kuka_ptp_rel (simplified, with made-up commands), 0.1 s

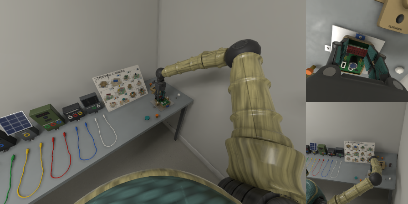R joints 116 34 42 88 115 60 15, 838 -262 56, 1 -1 -100, 39 -92 1, 55. Torso joints 598. Base. Head -14 42. Camera 129 -20 653, 72 -18 -67, -24 -97 0

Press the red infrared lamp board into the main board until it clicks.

PTP_REL {A1 -0.22, A2 -0.06, A3 -0.04, A4 -0.06, A5 -0.09, A6 -0.20, A7 0.05}
GRIP(43.9)
